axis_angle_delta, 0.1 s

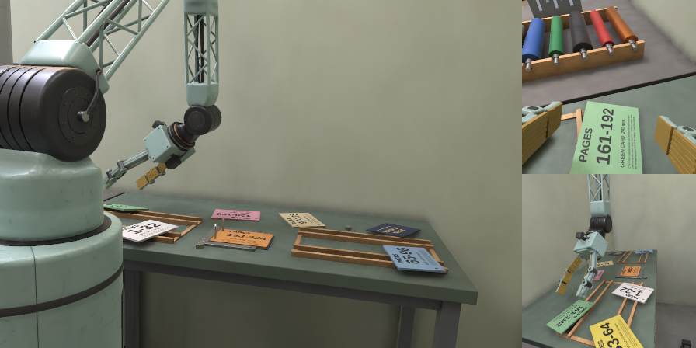R 315 575 97, -46 62 -63, 87 46 -18, 127. Base. Camera -47 -733 369, 54 82 -17, 84 -54 5

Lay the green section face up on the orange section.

position: -0.5 1.0 -3.1; rotation: 0.07 0.83 -0.56 0.1; gripper: 13.0
base: 0.0 0.0 0.0
